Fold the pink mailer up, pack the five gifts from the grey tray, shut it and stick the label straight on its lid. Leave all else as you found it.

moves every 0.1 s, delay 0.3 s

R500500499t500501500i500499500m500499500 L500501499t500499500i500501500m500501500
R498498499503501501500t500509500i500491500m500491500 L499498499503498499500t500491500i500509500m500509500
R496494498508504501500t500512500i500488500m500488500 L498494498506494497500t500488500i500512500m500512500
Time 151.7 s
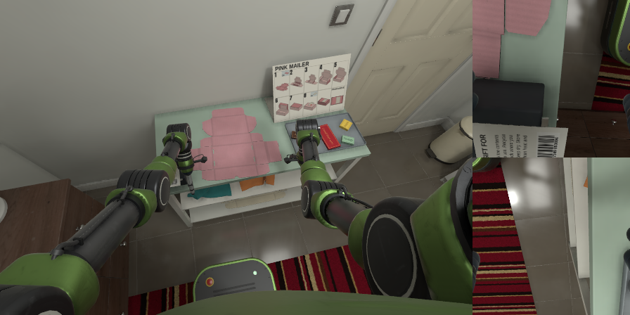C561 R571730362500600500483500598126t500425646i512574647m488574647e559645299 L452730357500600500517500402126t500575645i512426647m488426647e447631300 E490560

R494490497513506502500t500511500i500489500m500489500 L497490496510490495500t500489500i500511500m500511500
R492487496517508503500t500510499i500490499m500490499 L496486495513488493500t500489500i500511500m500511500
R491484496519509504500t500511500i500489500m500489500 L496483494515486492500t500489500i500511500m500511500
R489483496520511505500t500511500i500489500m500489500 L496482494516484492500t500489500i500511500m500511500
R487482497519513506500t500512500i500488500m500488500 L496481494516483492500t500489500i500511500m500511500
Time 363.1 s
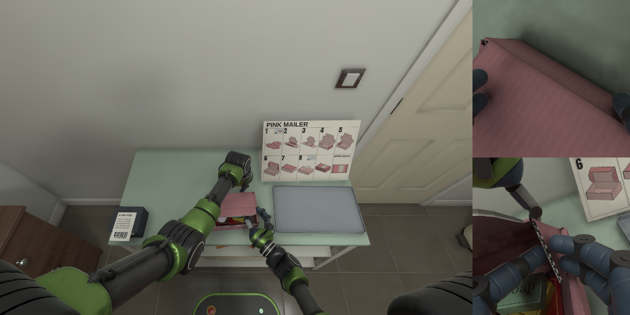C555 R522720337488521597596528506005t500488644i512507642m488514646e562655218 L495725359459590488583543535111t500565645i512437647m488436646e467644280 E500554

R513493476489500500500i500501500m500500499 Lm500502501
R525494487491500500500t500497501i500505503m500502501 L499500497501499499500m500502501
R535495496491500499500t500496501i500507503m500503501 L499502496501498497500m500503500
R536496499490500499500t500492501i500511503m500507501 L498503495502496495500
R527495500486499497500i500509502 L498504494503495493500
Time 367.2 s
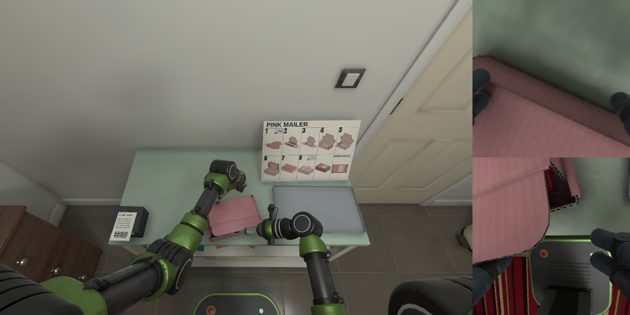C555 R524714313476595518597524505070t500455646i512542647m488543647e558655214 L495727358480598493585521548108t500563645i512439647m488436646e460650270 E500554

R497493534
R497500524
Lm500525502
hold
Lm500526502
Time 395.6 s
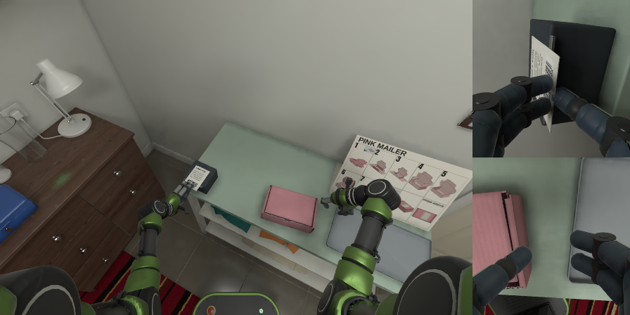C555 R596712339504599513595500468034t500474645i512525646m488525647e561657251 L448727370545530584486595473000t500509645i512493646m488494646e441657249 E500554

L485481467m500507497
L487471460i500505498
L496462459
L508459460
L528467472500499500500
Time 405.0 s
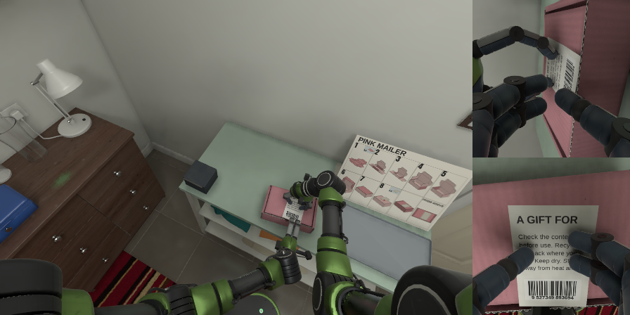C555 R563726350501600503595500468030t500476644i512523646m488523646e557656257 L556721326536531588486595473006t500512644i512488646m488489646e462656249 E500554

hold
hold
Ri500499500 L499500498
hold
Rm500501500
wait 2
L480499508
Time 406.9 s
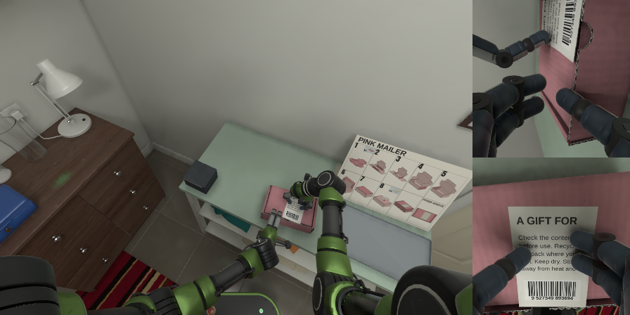C555 R563726350501600503595500468035t500473645i512525646m488525646e557656257 L540725336536531588486595473009t500513645i512487647m488487647e453657247 E500554

R500500502500496500500
R500500502500496500500 Lt500504501
R500500503500496500500
R500500503500496500500 Lt500505502
hold
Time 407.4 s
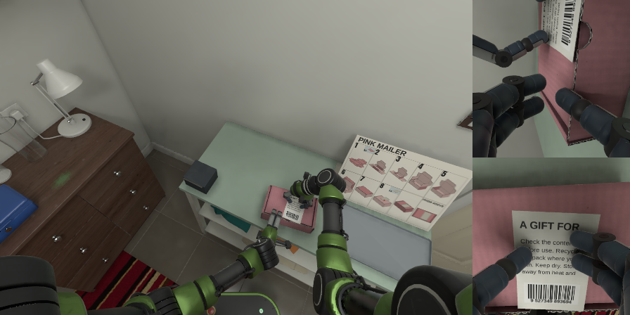C555 R564726351501600503596500473034t500474645i512525646m488525646e558656259 L540725336536531588486595473008t500512645i512487647m488487647e454657247 E500554

Lt500505502
Lt500506502
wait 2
L501499493t500506502
L505496487t500510502i500496500m500496500
L519499479499499498500t500512501i500495500m500495500
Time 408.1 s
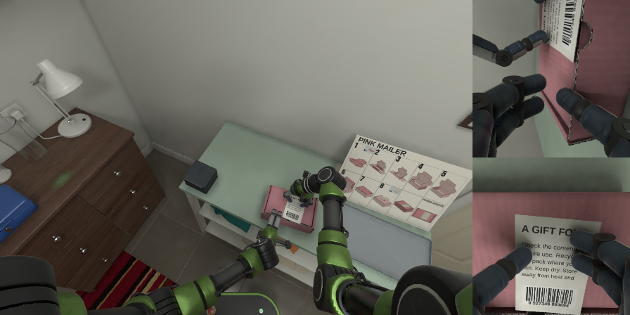C555 R564726352500600503597500477034t500474645i512525646m488525646e559655261 L540725336536531588486595473009t500513645i512487647m488487647e454657247 E500554

L531503477499498497500t500510500
L534506483t500503499
L527507493t500496499
L515504499500500499500
Ri500501500 Lt500495500
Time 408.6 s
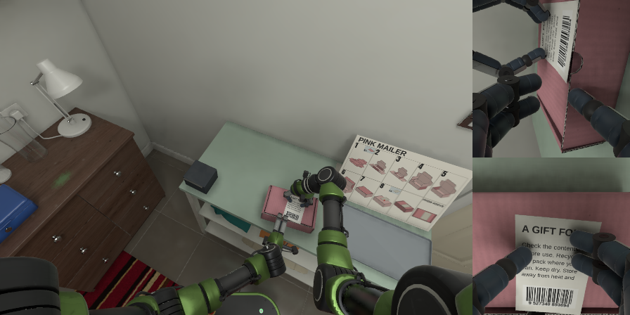C555 R564726352501600503597500477034t500474645i512525646m488525646e559655261 L547725330535531589488595472025t500525646i512483647m488483647e456657247 E500554

hold
L499501499t500499500
hold
hold
hold
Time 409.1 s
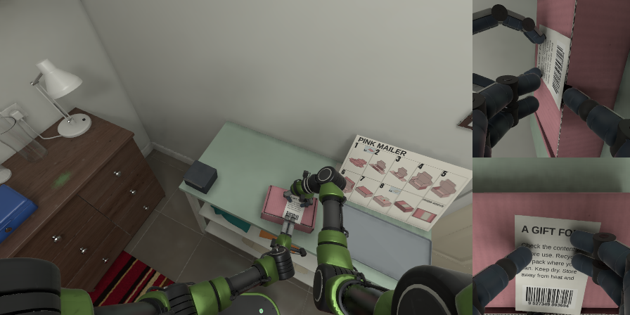C555 R564726352501600503597500477034t500474645i512525646m488525646e558655261 L552726329535530589489595472020t500519646i512482647m488482647e462655249 E500554

L499500502
L499499504
L499499506
L500500505
hold
L500500500
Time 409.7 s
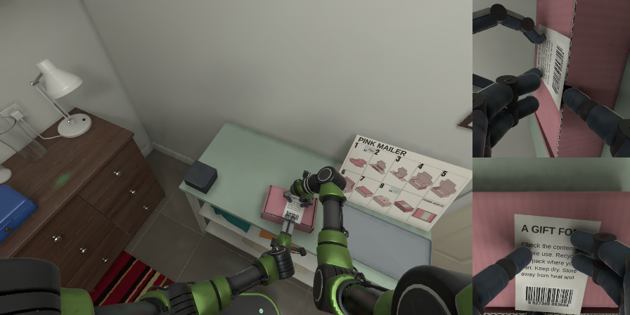C555 R564726352500600503597500477034t500474645i512525646m488525646e558655261 L552726330535530589489595472020t500519646i512482647m488482647e462655250 E500554

L500499499
L500497500
L500496500
L500496501
L500496501
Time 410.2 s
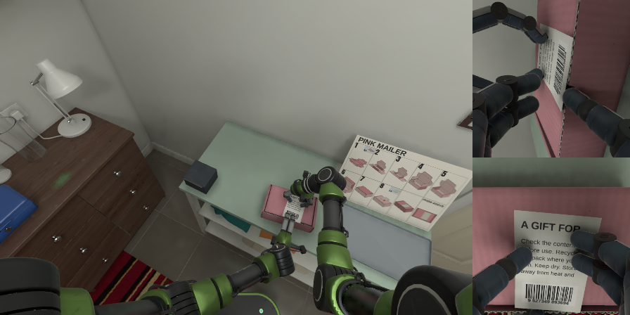C555 R564726352500600503597500477034t500474645i512525646m488525646e558655261 L553726332535531589489595472020t500519646i512482647m488482647e463655250 E500554

L500496501
hold
L499498500
hold
hold
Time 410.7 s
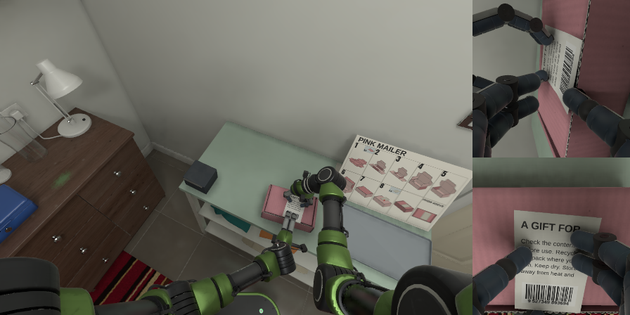C555 R564726352500600503597500477034t500474645i512525646m488525646e558655261 L553724333535531589489595472020t500519646i512482647m488482647e463655250 E500554

hold
R499497499
R499494499
R499489499
R498487499
R498489499
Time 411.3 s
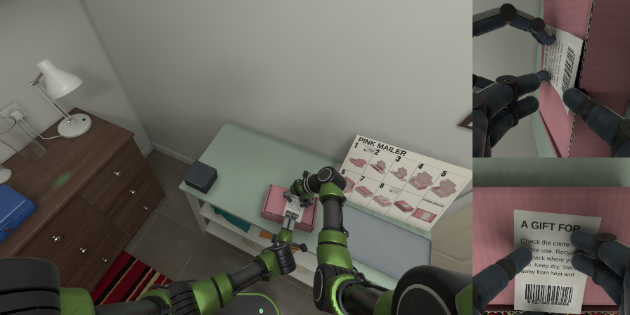C555 R564726352500600503597500477034t500474645i512525646m488525646e558655261 L553724333535531589489595472020t500519646i512482647m488482647e463655250 E500554

L500499501
hold
L500499502
hold
hold
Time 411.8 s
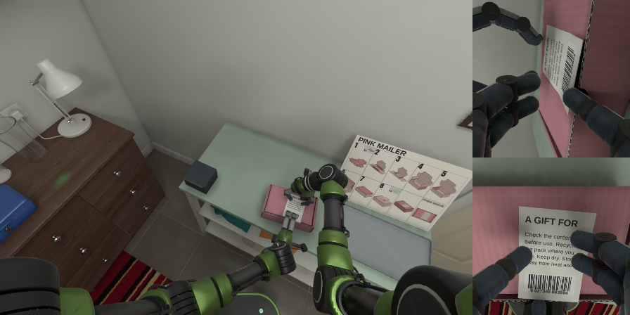C555 R564722352500600503597500477034t500474645i512525646m488525646e558656260 L553724333535531589489595472020t500519646i512482647m488482647e463655251 E500554

hold
R514498486504505503500t500495500i500504500m500504500
R529496474507509506500 L499500499
R541496462510513509500t500487500i500512500m500512500
R541499458511513510500t500485500i500515500m500515500
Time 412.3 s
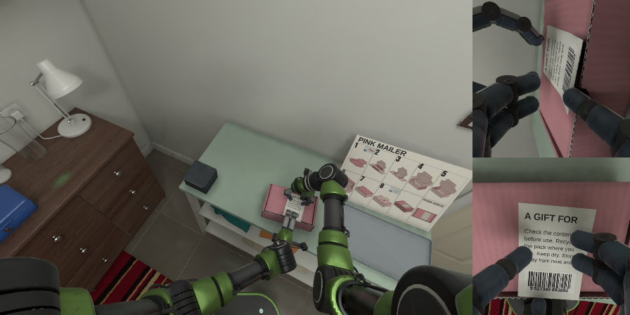C555 R564722352500600503597500477034t500474645i512525646m488525646e558656260 L553723334535531589489595472020t500519646i512482647m488482647e463655251 E500554

R534509453512511510500i500513500m500513500 Lt500500499
R524518453513509509500 L499500499
R513522465510506506500 Lt500500499
R505521481 Lt500500501
R500518494 Lt500500501
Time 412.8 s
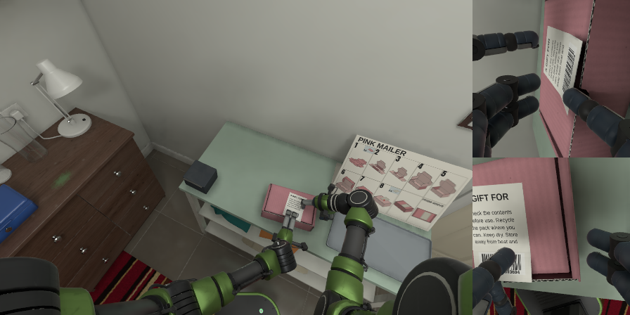C555 R579722337489598519591518463066t500458645i512541647m488541647e556658246 L553723334535530589489595472020t500519645i512482647m488482647e463655251 E500554

R499515498
R499510499
hold
L499498499
L499496500
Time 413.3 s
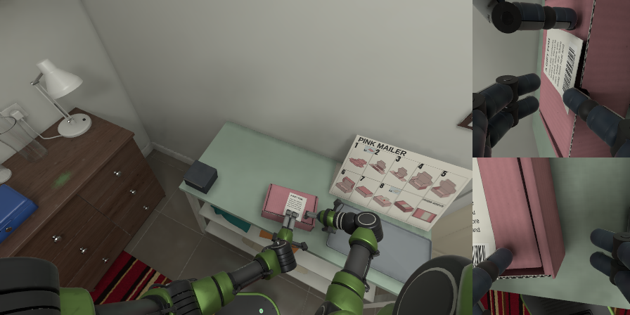C555 R581730331486595526589524461069t500456645i512542646m488542647e553658240 L554723334535531589489595472020t500519646i512482647m488482647e464655251 E500554

L499494501
L500494502
L500494502
L500495503
L500496503
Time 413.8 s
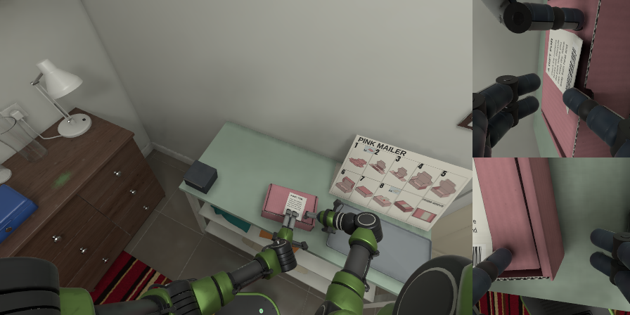C555 R581730331486595526589524461070t500456645i512542646m488542647e553658240 L554722334535530589489595472020t500519646i512482647m488482647e463655251 E500554

L500497503
Rt500501501 L500498502t500501500
hold
hold
L499500500t500502501
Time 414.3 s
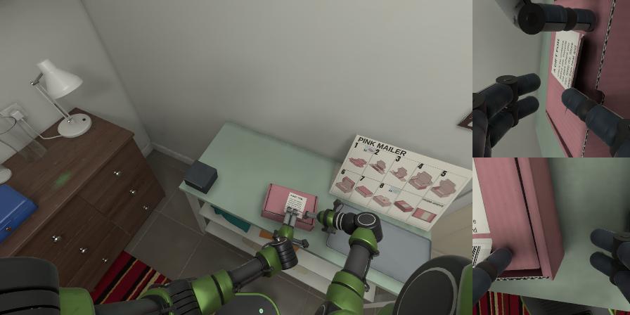C555 R581730331486595526589524461070t500456645i512542646m488542647e553658240 L554720336535531589489595472019t500518645i512482647m488482647e463655251 E500554

hold
Lt500502501
hold
L499500499
Rt500501500 L500499501t500500499
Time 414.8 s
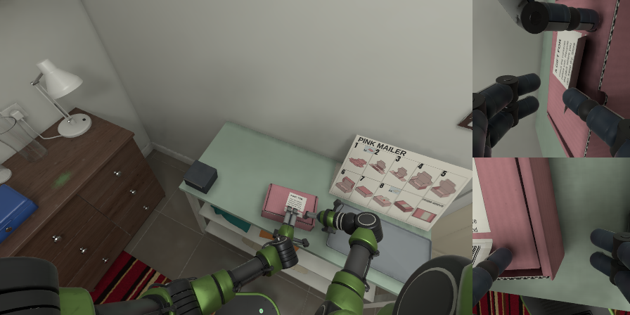C555 R581730331485595526589525461070t500456646i512542646m488542647e553658240 L554720336535531589489595472020t500519646i512482647m488482647e463655252 E500554

L500498503
L501497504
L500497505
L501498505
L501499505
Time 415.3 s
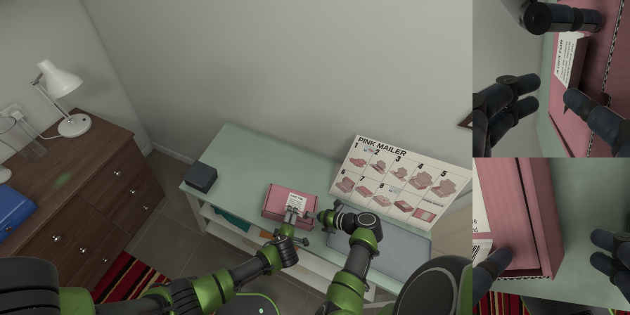C555 R581730331485595526589525461069t500456646i512542646m488542647e553658240 L555719337535530589489595472020t500519645i512482647m488482647e464655252 E500554

Rt500501499 L501500504
L501501503
L500503503
L500503502
hold
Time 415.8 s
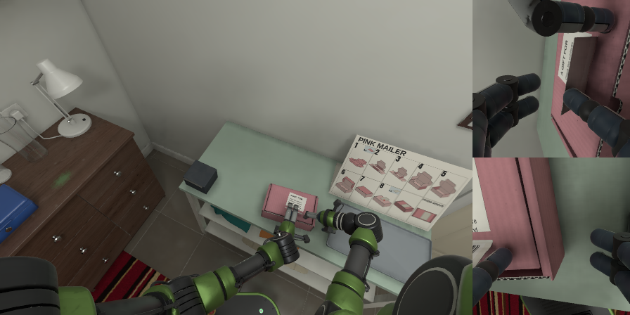C555 R581730331485595526589524461070t500456645i512542646m488542647e553658240 L555719339535530589489595472020t500520645i512482647m488482647e465654253 E500554

Rt500501501 L499502499
hold
hold
hold
L499502499496502501500
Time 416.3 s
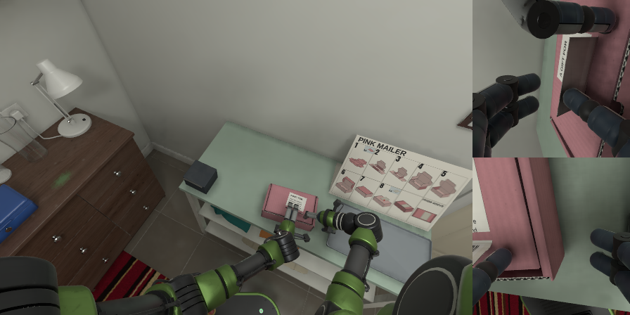C555 R581730331486595526589524461070t500456645i512542646m488542647e553658240 L556719340535530589489595472020t500520645i512482647m488482647e466654254 E500554

L499503500492503503500
L499504501487503505500
L499504501484502507500
L500503500482501508500
L500503499481500508500
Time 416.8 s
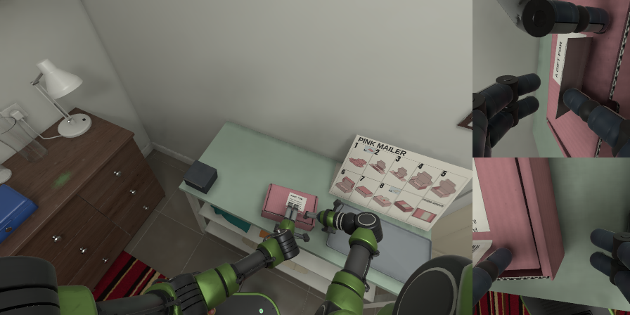C555 R581730331485595526589524461070t500456646i512542646m488542647e553658240 L556720340536536586486593467020t500520645i512482647m488482647e466654254 E500554

L500503499480500508500
L499502499481500508500
L499501500487500506500
L499500499493500503500
hold
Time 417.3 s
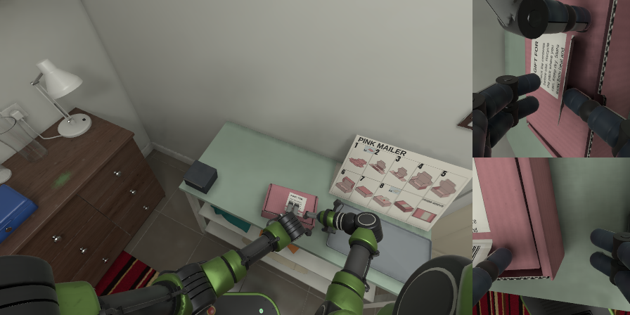C555 R581730331485595526589524461070t500456646i512542646m488542647e553658240 L556723340532560573476580444021t500520645i512482647m488482647e471652259 E500554

hold
hold
L498502498497500501500t500497501i500504500m500504500
L498503498495500502500t500498500i500502499m500503499
L498504497495500502500t500493498i500507498m500507498
L498504497t500495500i500505500m500506500
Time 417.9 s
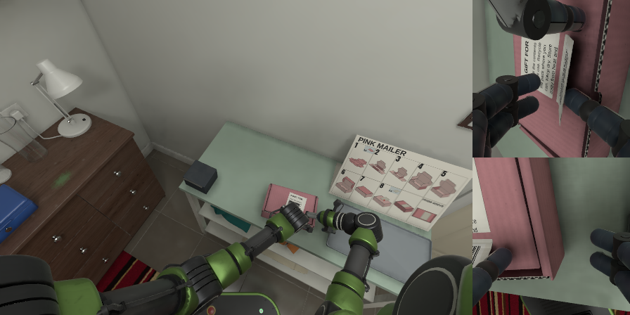C555 R581730331485595526589524461070t500456646i512542646m488542647e553658240 L556723340529568567473573438021t500520645i512482647m488482647e474650263 E500554

L497504496i500503501m500504501
L497503496t500498501i500503501m500503501
L498502496t500496500i500504500m500505500
Lt500495500i500505500m500506500
Li500505500m500506500
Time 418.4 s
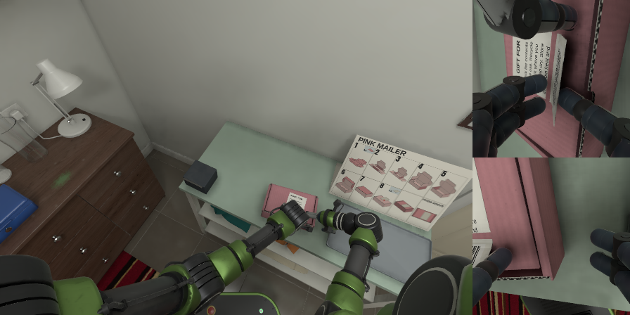C555 R581730331485595526589524461070t500456646i512542646m488542647e553658240 L555724340528572564472570434008t500513645i512488646m488489647e475649264 E500554

Lt500496500i500505500
Lt500497499i500502499m500503498
Lt500491496i500506497m500508496
Lt500485492i500510494m500513493
Lt500484491i500512494m500514493
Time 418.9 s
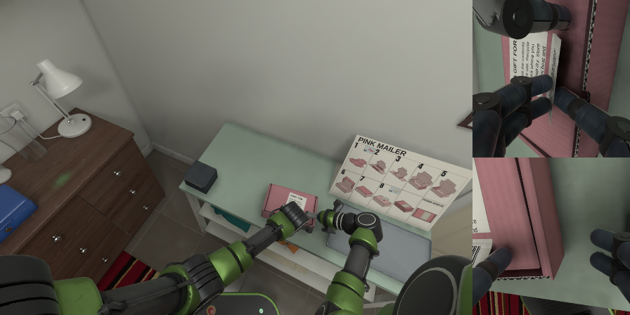C555 R581730331485595526589524461070t500456646i512542646m488542647e553658240 L555725339528572564472570434000t500509646i512493647m488494648e475649264 E500554

Lt500485492
hold
L498500499
L498499499
L498497499i500512495
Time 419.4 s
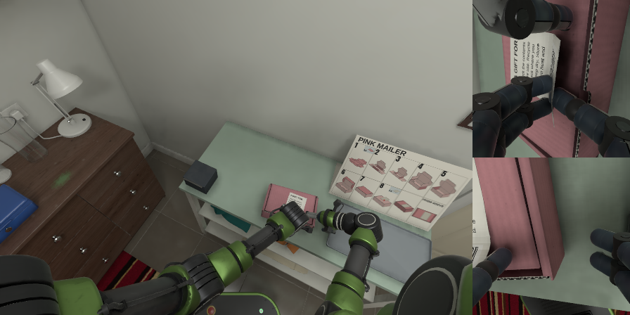C555 R581730331485595526589524461070t500456646i512542646m488542647e553658240 L555725339528572564472570434000t500507644i512494646m488496646e475649264 E500554

Rt500502499 L499496499m500512495
L499496499
L499496500
Rt500502500 L498496500
L498495500i500513494m500509496
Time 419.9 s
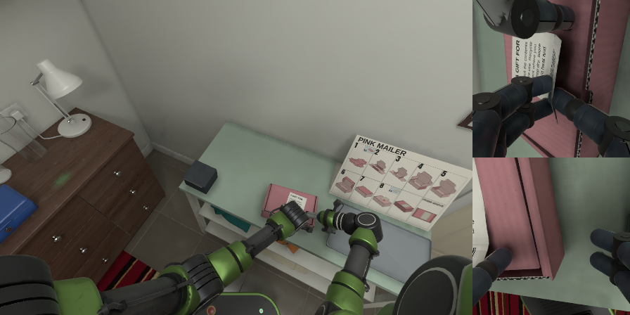C555 R581730331485595526589524461070t500456645i512542646m488542647e553658240 L555724339528572564472570434000t500506644i512494646m488497645e475649264 E500554

Rt500502501
hold
hold
hold
L499499499
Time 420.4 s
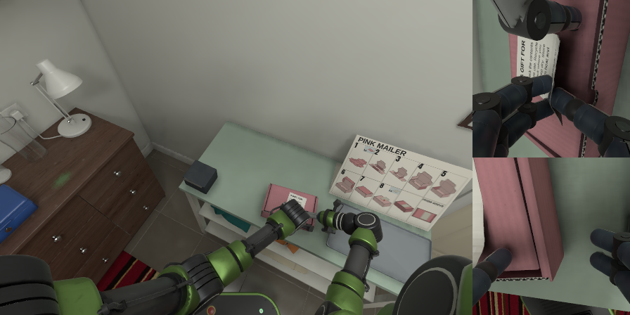C555 R581730331486595526589524461070t500456645i512542646m488542647e553658240 L555722339528572564472570434000t500506644i512494646m488498646e474649264 E500554

L499498499t500488494m500507496
L499497500t500489495i500512495
L499496500m500506497
L499495501t500490495i500511495
L499495501
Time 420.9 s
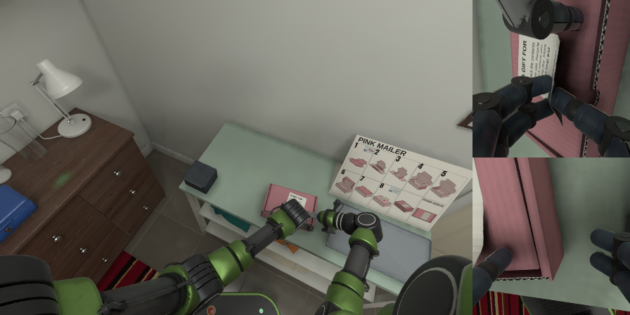C555 R581730331485595526589524461069t500456645i512542646m488542647e553658240 L555722340528572564472570434000t500506644i512494646m488498646e475649264 E500554

L499495501m500505498
L499496501t500490496
L499496501
hold
L498498500
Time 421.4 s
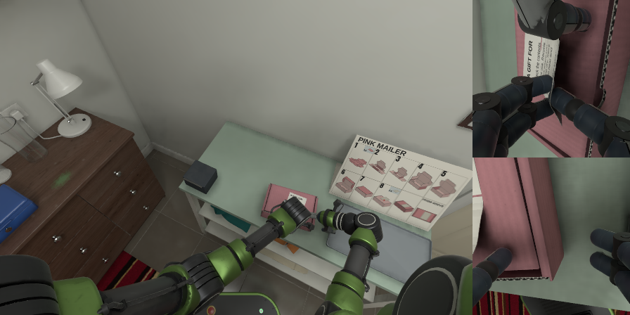C555 R581730331485595526589524461069t500456645i512542646m488542647e553658240 L556720340528572564472570434000t500506644i512494646m488498646e475649264 E500554

hold
hold
hold
L498498499
L498497499
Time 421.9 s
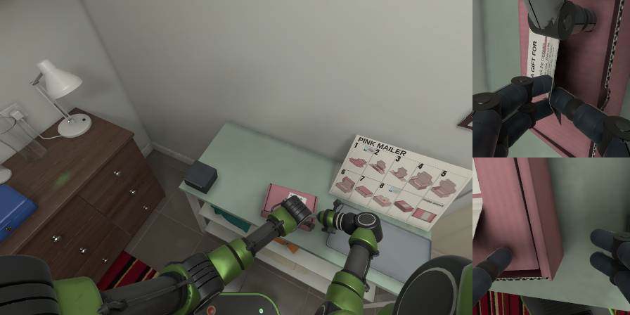C555 R581730331485595526589524461070t500456646i512542646m488542647e553658240 L556719341528572564472570434000t500506644i512494646m488498646e475649264 E500554

L499495500
L499495500
L500495500t500497498i500505497m500503498
L500496500i500505498m500504498
L499496500
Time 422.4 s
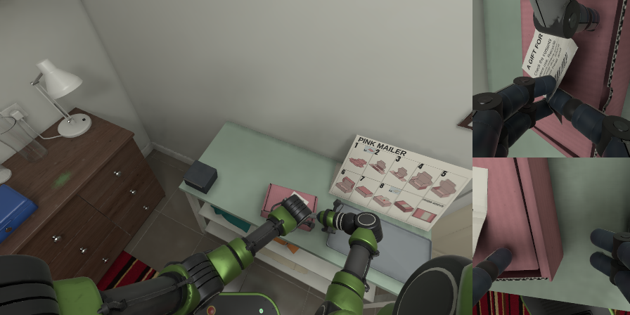C555 R581730331485595526589524461070t500456646i512542646m488542647e553658240 L556718341528572564472570434000t500505644i512496645m488498646e475649264 E500554

L499496500t500495498i500504498
hold
hold
Li500505498m500505498
Lt500494498
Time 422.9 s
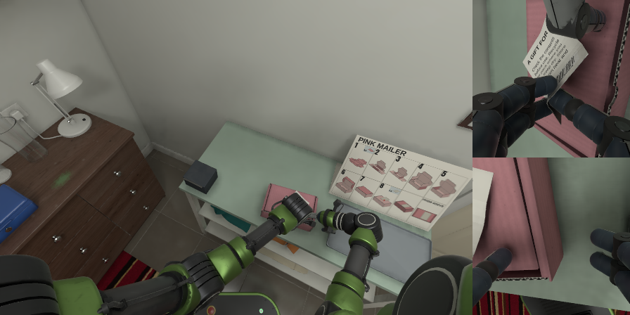C555 R581730331485595526589524461070t500456646i512542646m488542647e553658240 L556716342528572564472570434000t500506644i512496645m488497646e475649264 E500554

Lt500494497m500506497
hold
R501492503498499499500t500509500i500491500m500492500 L498496499501497497500
R504475510496498497500t500512500i500488500m500488500 L498489498503493491500
R506463525493497494500t500512500i500488500m500488500 L498485498505489485500t500495498i500504498m500505498
